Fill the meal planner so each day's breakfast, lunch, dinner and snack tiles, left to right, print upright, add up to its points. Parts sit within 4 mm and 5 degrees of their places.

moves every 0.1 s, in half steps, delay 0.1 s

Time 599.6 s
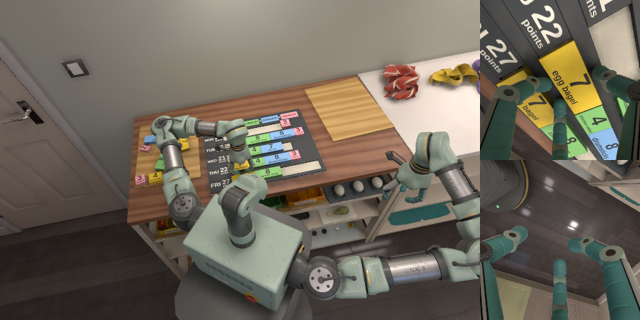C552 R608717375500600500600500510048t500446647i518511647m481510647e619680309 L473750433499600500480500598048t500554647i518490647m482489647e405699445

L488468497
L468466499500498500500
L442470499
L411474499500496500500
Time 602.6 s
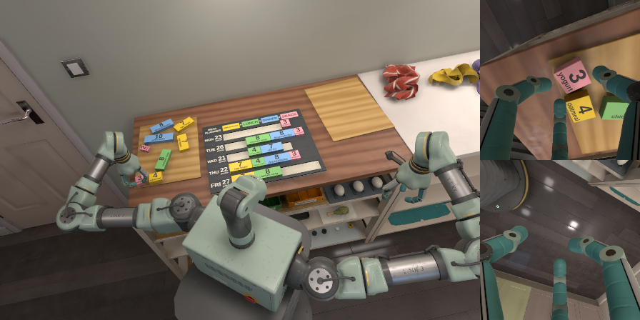C552 R607717375500600500600500510048t500446647i518511647m481510647e619681309 L365746423500600500464500593048t500554647i518490647m482489647e344704358

hold
L501506498
L503516499
L501524498
L501524498
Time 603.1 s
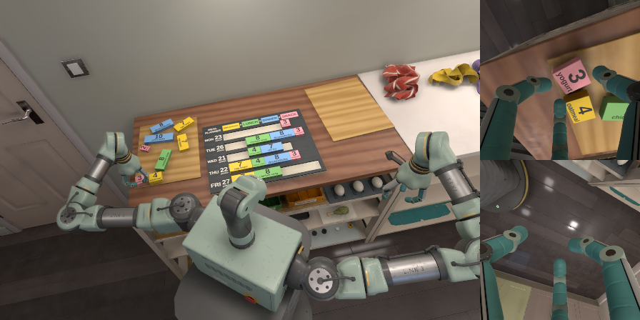C552 R607717375500600500600500510048t500446647i518511647m481510647e619681309 L366747423500600500464500593048t500554647i518490647m482489647e344704358

L499518497
L499512497
hold
hold
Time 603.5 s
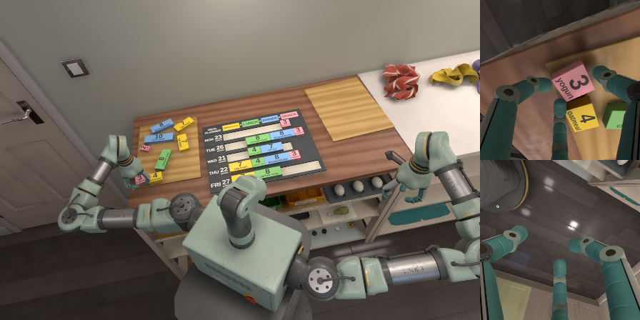C552 R607717375500600500600500510048t500446647i518511647m481510647e619681309 L366751423500600500464500593048t500554647i518490647m482489647e344706357

hold
Lt500493500i492504500m508504500
hold
Lt500494500i493504500m507504500
Lt500496500i496503500
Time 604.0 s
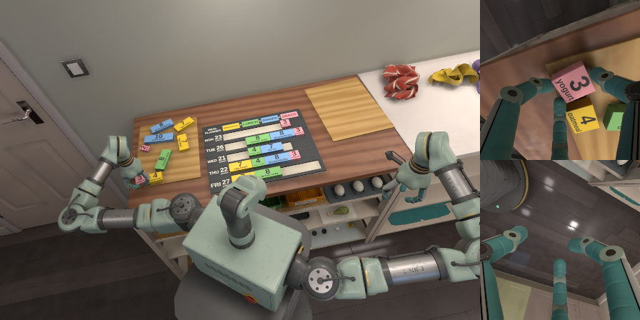C552 R607717375500600500600500510048t500446647i518511647m481510647e619681309 L366752423500600500464500593042t500551647i516491647m485491647e344706357

Lt500494499i494504499m505504499
L501498498t500492499i493506498m506506498
Lt500490498i492507496m507507497
Lt500489498i492508494m507508496
